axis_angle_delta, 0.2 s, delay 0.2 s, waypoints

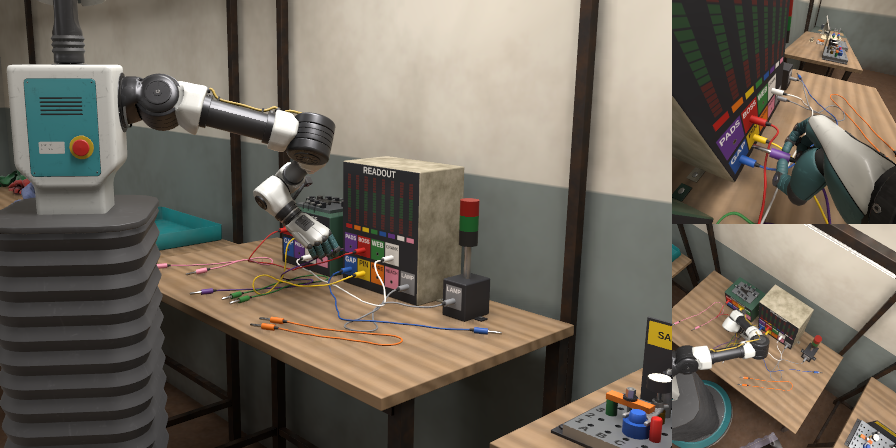R 221 -568 940, 28 -40 -87, -82 -57 0, 2, tips 18 34 106, 19 57 107, 6 46 63, -10 43 56, -22 42 51. Base. Camera -1679 -402 1435, 97 -9 -21, -10 -100 0

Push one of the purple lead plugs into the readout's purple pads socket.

position: 1.0 -1.4 -0.5; rotation: 0.09 -0.98 0.18 0.1; gripper: 0.0; thumb: 0.1 0.9 -0.4; index: 0.1 -0.9 -0.5; middle: 0.0 -0.1 0.0; ring: 0.0 0.0 0.0; little: 0.0 0.0 0.0
base: 0.0 0.0 0.0
